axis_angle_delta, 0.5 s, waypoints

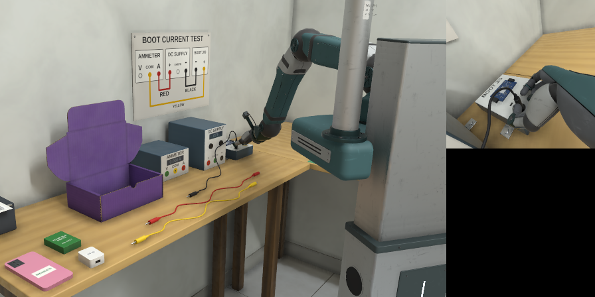R 791 102 55, 53 61 -59, 72 -69 -7, 12, tips 17 27 107, 17 66 108, 6 44 72. Base. Camera -821 677 544, 91 -30 -28, -30 -95 3

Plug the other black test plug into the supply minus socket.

position: -4.4 0.0 3.6; rotation: -0.79 0.25 0.55 3.4; gripper: 1.1; thumb: 0.0 0.1 0.0; index: 0.0 -0.1 0.0; middle: 0.0 0.0 0.2
base: 0.0 0.0 0.0
